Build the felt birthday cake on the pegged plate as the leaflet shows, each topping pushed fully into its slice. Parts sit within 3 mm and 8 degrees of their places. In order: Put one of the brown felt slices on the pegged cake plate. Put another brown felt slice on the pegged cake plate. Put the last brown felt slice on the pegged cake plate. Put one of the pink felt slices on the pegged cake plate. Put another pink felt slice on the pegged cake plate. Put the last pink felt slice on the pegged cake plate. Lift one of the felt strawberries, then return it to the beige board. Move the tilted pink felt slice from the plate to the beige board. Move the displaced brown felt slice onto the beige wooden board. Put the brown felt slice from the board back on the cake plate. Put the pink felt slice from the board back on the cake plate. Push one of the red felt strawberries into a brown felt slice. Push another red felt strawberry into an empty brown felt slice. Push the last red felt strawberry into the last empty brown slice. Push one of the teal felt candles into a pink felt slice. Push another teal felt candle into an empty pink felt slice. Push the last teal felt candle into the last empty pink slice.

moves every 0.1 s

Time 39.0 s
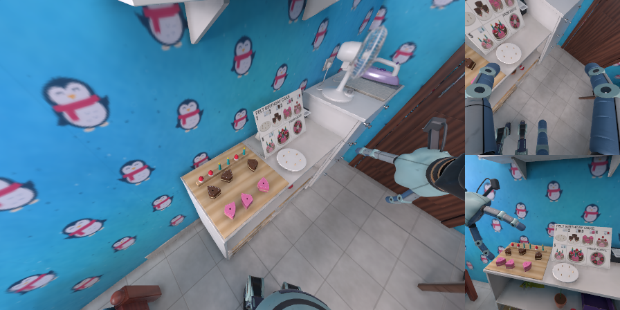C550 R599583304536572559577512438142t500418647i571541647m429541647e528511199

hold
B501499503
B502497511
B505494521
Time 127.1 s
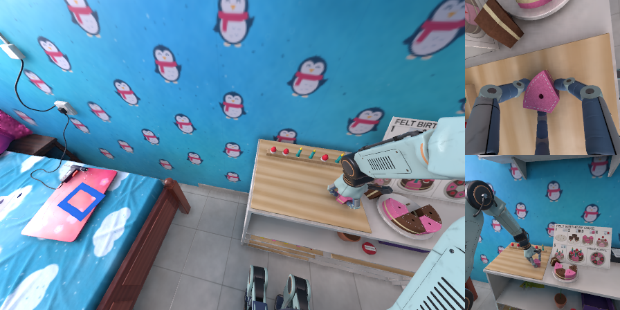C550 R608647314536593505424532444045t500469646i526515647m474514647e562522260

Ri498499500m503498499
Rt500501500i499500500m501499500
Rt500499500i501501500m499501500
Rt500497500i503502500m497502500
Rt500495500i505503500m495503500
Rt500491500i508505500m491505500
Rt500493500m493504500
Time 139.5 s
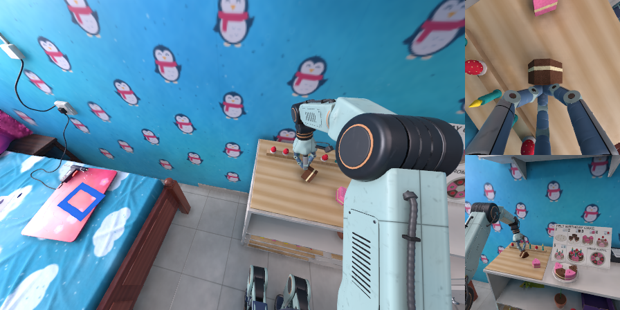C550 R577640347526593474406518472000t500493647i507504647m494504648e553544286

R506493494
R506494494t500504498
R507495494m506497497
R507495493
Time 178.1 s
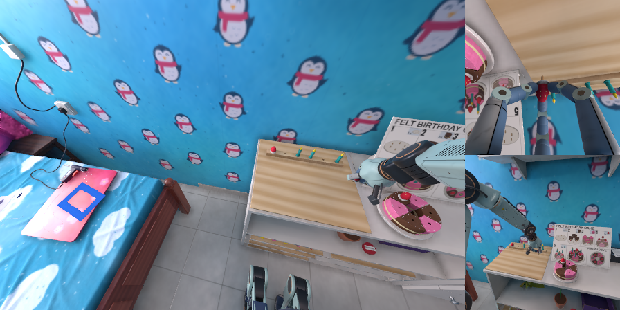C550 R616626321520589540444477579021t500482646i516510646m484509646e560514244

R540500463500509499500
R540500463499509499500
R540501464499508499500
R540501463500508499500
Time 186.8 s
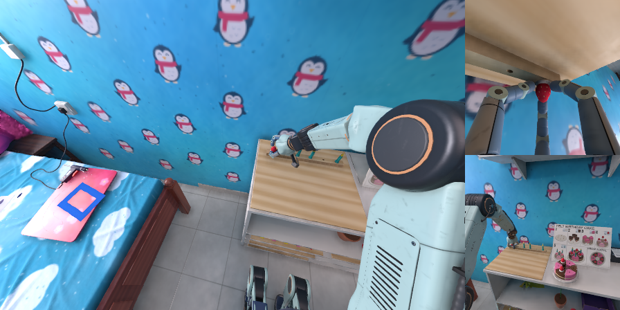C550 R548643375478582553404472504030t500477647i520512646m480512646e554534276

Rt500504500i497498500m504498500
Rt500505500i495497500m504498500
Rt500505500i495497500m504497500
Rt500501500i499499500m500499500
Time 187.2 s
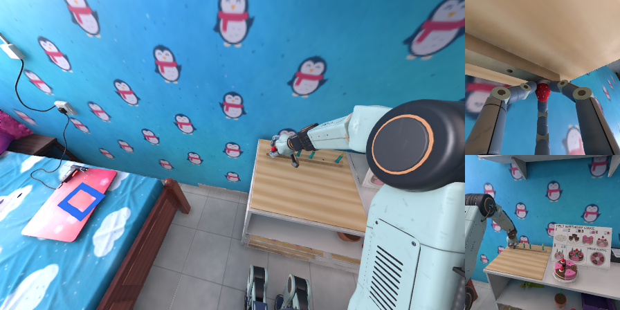C550 R548643375478582553404472504025t500480647i518510648m482510647e554533276

Rt500503498i495497497m505497498
R500500500t500504498i494496496m506497497
Rt500506498i493496497m507497497
hold
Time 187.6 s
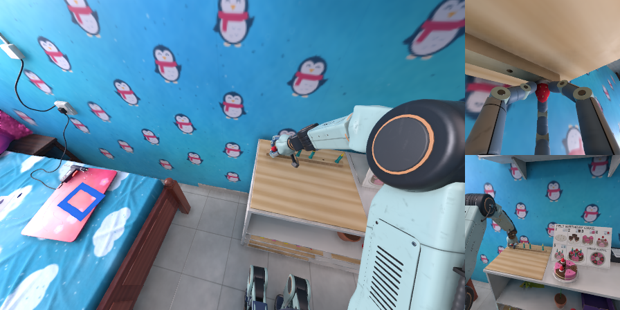C550 R548643374478582553404472504023t500481646i517510646m483510646e554533276

Rt500504498i495497498m505498498
Rt500503499m504497499
hold
R500498500
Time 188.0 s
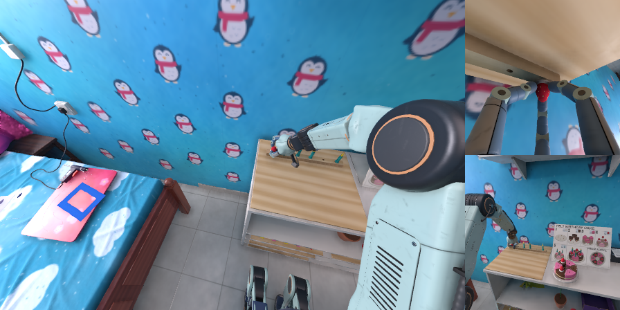C550 R548643374478582553404472504023t500481647i517510647m483509647e554533276

R500488500i495498498m504498498
R502477498
R514473490499503500500
R528472482497507500500
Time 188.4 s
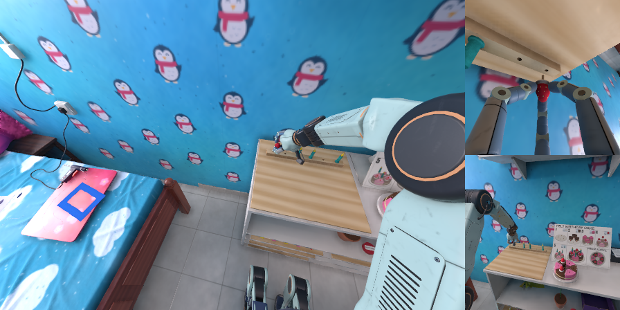C550 R552633372480582553404471507022t500481647i517510647m484509646e555529271

R537473477496510500500
R540476475497511500500
R540478474497511500500t500504498i495497498m505498498
R540479474496511499500t500505498i494496498
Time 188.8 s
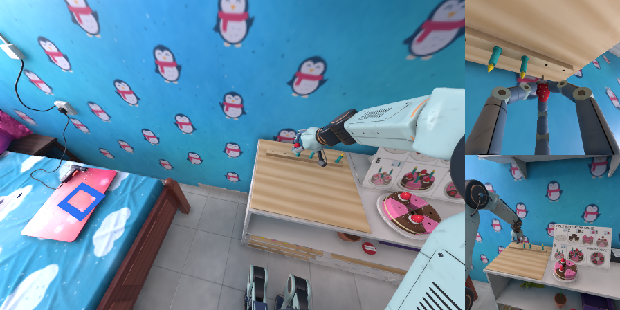C550 R569622360488585552407472524022t500481646i517510647m484510646e557521260

R541482474496511499500
R542486473497512499500m505497498
R544491472498512499500
R544496472498512499500
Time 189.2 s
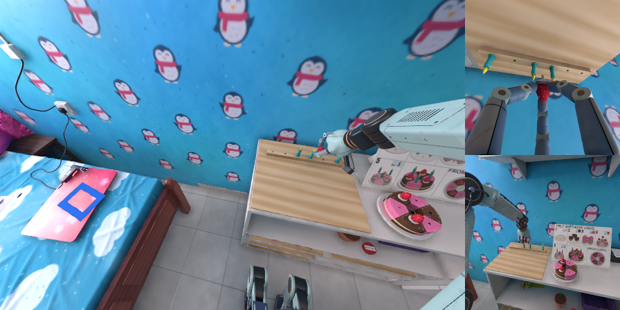C550 R586617350496586550412474539022t500482646i517509647m484510646e558516251

R545499472498513499500
R544500472498513499500
R544500472498512499500
R543500472498512499500
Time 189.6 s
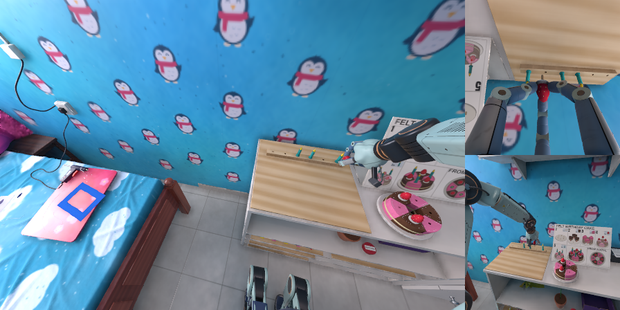C550 R608617335507588547422476557021t500482646i516509647m484509646e560515246

R544500472499513499500
R544500472500513498500
R544501472500513498500t500503499i495498498m504498499
R544501472500512498500i495497497m504497498
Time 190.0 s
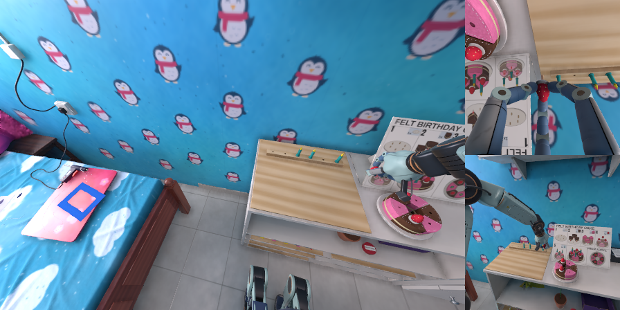C550 R627617323518588545434477571021t500482646i516509647m484509646e562514244

R545501472500512498500t500504498i494497497m505497498
R544500472501513499500
R543500472501513499500
R544502472501513498500t500503499i496498498m504498498
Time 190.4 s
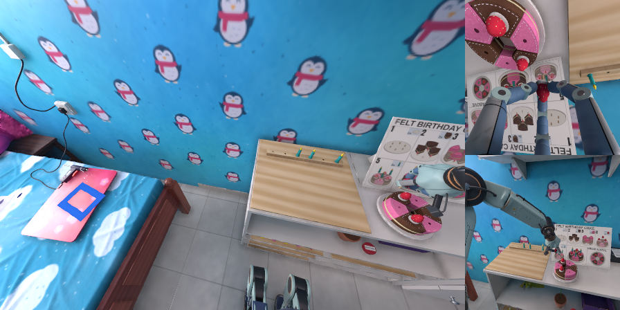C550 R647617310527587542448476582021t500482646i516509646m484509646e567515244

R544505473502512498500i495497498
R542510473502512498500t500504499m505497498
R541517474502511498500t500504499i495498498m504498499
R536522477502510498500t500504498m504498498
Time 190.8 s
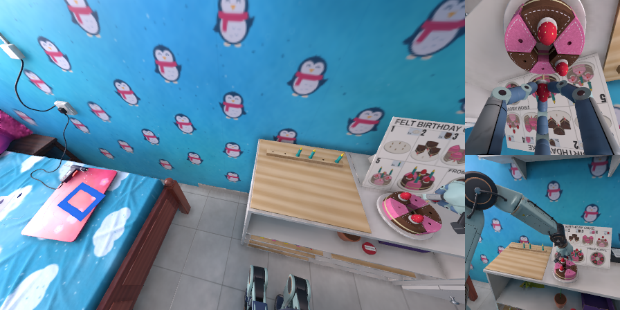C550 R665622298536584540462474589021t500482647i516509647m484509646e576518244

R528521482502508498500
R518516488501505498500i495497498
R508508494501503499500t500503499i496497498
Rm503498499
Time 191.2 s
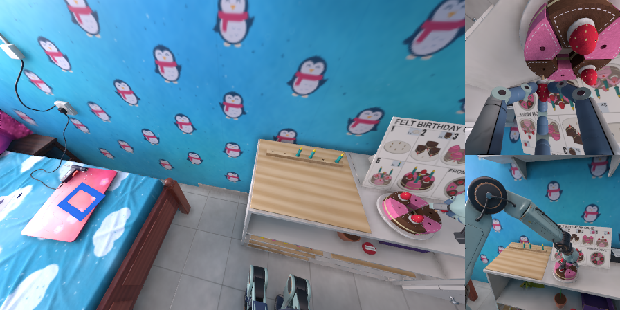C550 R672628294540583539468473591021t500482646i516509647m484509646e582522245

R500500500i496498498
Rt500503499
hold
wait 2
R499501500
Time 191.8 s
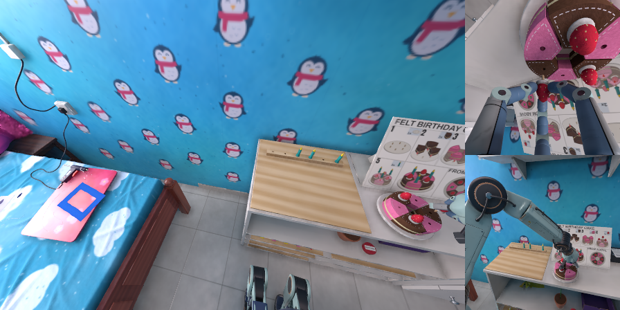C550 R672628294540583539468473591021t500482646i516509646m484509646e583522245

R499503500
R500505500501500501500
R500505500
R500505500500500501500
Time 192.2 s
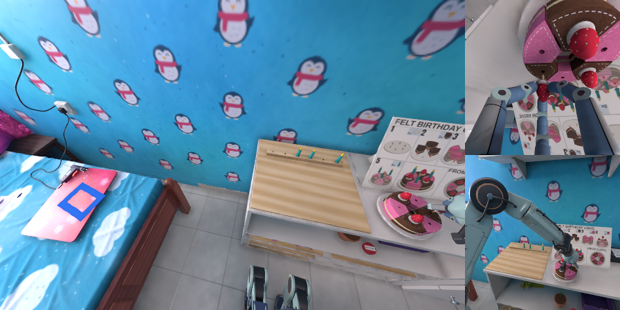C550 R671630294539583539468472591021t500482646i516509646m484509646e583522246

R499505500500500501500
R500505500
R500505499
R500505500
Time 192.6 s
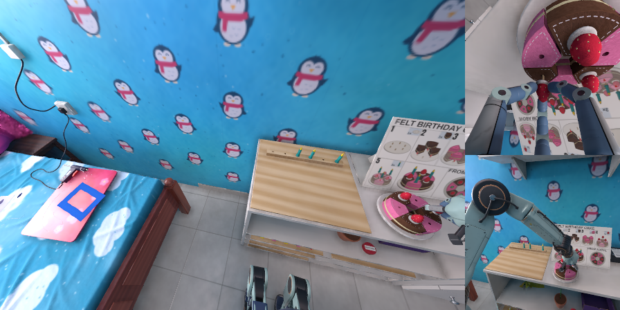C550 R671632294539583539468472591021t500482646i516509646m484509646e585523246

R500505500
R500505500
R500505500
R500505500
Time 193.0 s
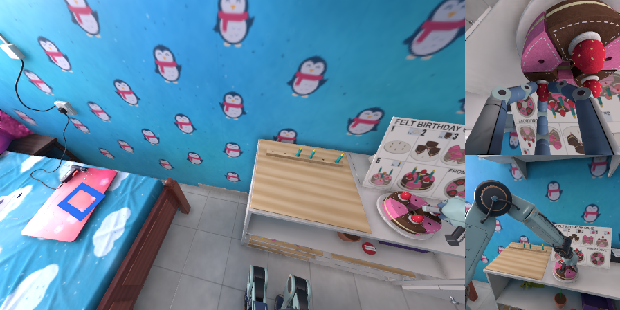C550 R671634294539583540468472591021t500482646i516509646m484509646e586524247

R500505500
R500503500
R500501500
hold
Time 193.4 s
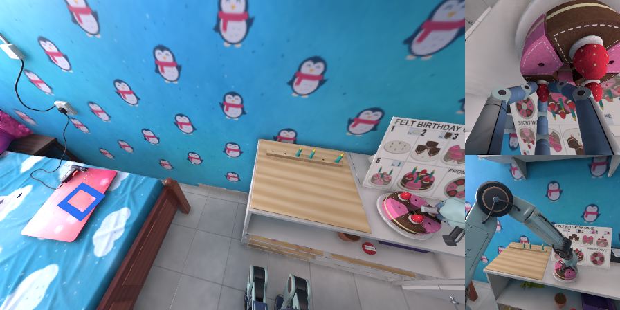C550 R671635294539583540468472591021t500482646i516510646m484509646e586524247

hold
Rt500501499i498499499m502499499
Rt500501500i499500500m501500500
Rt500498500i502501500m498501500
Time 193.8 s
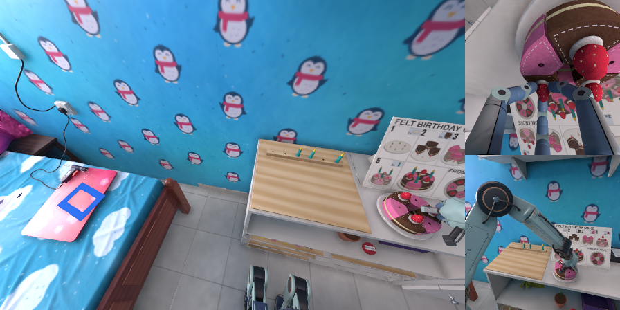C550 R671635294539583539468472591022t500481646i517510647m484509646e586524247

Rt500496500i504502500m496502500
Rt500494500i505503500m494503500
Rt500495500m496502500
hold
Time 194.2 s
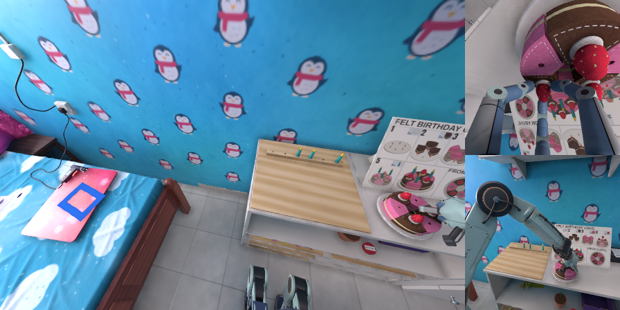C550 R671635294539583539468472591033t500476646i521512647m479512646e586524247

hold
hold
hold
R500489500
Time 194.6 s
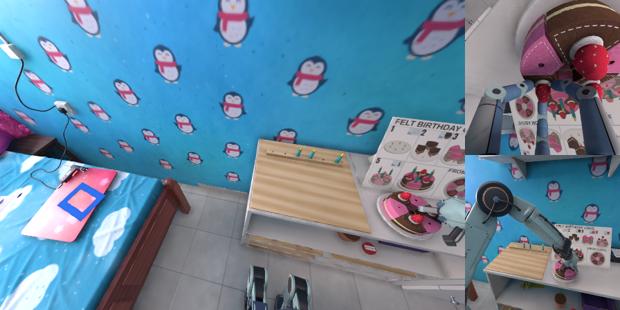C550 R671635294539583539468472591035t500475646i522513647m478512646e586525247

R498478501
R490473507500497500500
R480474515499493500500
R471484522499491501500
